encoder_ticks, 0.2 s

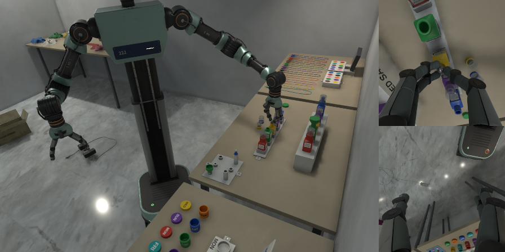R joints 0 37 109 39 -105 -90, 410 -386 222, 0 0 -100, -21 98 0, 126, tips 0 -75 146, 12 74 147, -12 74 147. L joints -4 55 64 59 -71 1, 350 637 114, 0 0 -100, -92 -39 0, 5, tips 0 11 144, 12 -11 146, -12 -10 146. Torso joints 901. Base. Camera 1419 -7 897, -82 14 -55, 23 97 -9
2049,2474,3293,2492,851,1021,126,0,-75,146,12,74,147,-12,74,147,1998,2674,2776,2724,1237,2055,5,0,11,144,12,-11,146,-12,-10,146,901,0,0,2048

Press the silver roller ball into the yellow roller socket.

2049,2474,3293,2492,851,1021,126,0,-75,146,12,74,147,-12,74,147,1994,2679,2782,2729,1236,2059,5,0,12,144,12,-12,146,-12,-11,146,901,0,0,2048
